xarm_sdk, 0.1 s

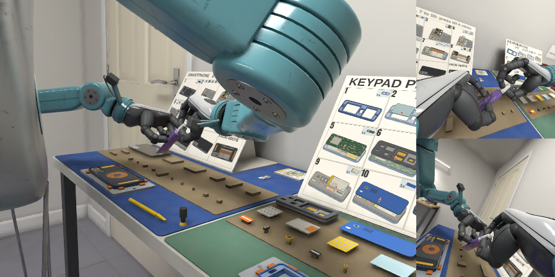R 432 10 129, -9 73 -67, 31 66 68, 0, tips 19 35 106, 18 57 108, 6 44 63. L 429 33 100, 1 -84 -54, -100 -1 0, 8, tips 17 -30 108, 18 -61 108, 6 -45 63. Base. Camera 33 -585 252, 62 77 -19, 78 -62 4
right.set_servo_cartesian([432.0, 10.1, 128.7, 134.6, -16.6, 171.0])
right.set_gripper_position(3)
right.move_thumb(18.6, 35.2, 106.2)
right.move_index(18.5, 56.5, 108.1)
right.move_middle(6.4, 44.4, 63.0)
left.set_servo_cartesian([428.9, 33.3, 100.2, -179.6, -57.1, -90.0])
left.set_gripper_position(73)
left.move_thumb(17.0, -29.7, 108.0)
left.move_index(18.1, -61.2, 108.3)
left.move_middle(6.3, -44.7, 63.2)
base.move(0.0, 0.0, 0.0)

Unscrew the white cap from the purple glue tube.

right.set_servo_cartesian([430.5, 10.2, 129.8, 132.0, 1.3, 188.5])
right.set_gripper_position(0)
right.move_thumb(19.7, 50.1, 97.7)
right.move_index(21.5, 42.2, 98.7)
right.move_middle(6.4, 44.5, 63.0)
left.set_servo_cartesian([429.1, 33.4, 100.5, -179.6, -57.2, -90.0])
left.set_gripper_position(0)
left.move_thumb(17.8, -45.7, 97.9)
left.move_index(20.8, -45.0, 98.9)
left.move_middle(6.3, -44.8, 63.9)
